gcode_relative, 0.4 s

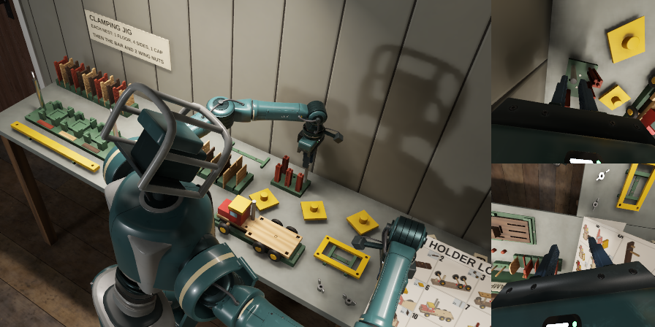R 389 -401 1043, 1 0 -100, 69 72 1, 56. L 620 134 913, 0 -1 -100, -91 -41 0, 22. Base. Camera -234 -693 1983, 43 59 -68, 83 -55 4

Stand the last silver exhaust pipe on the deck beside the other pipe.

T2 G91 G1 X-0.6 Y-0.1 Z-14.7
